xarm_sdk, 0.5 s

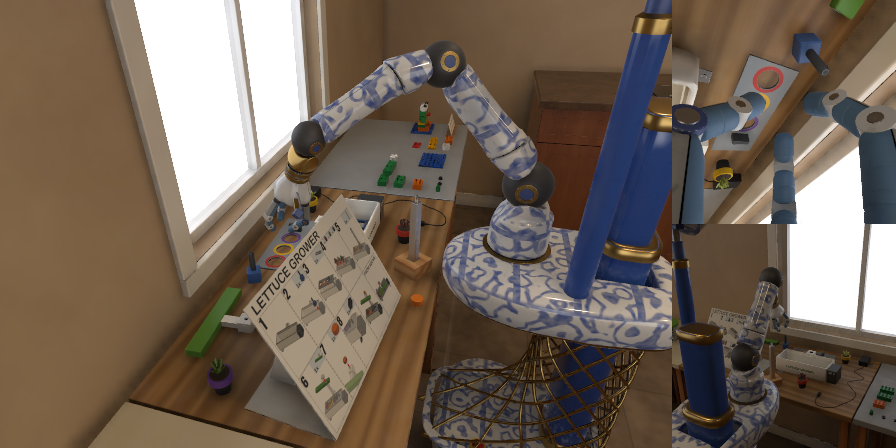R 617 157 177, 37 -6 -93, 93 0 37, 35, tips 0 -26 146, 22 13 147, -22 12 146. Base. Camera 174 1040 757, 28 -81 -52, -95 -30 -4
arm.set_servo_cartesian([616.9, 157.0, 177.5, 158.1, 3.6, 88.8])
arm.set_gripper_position(208)
arm.move_thumb(0.0, -25.6, 146.4)
arm.move_index(22.0, 13.0, 146.8)
arm.move_middle(-21.7, 12.4, 146.3)
base.move(0.0, 0.0, 0.0)

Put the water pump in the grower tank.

arm.set_servo_cartesian([638.2, 162.3, 167.1, 158.6, -4.1, 75.5])
arm.set_gripper_position(211)
arm.move_thumb(0.0, -25.8, 146.5)
arm.move_index(22.0, 12.5, 146.4)
arm.move_middle(-22.1, 12.5, 146.4)
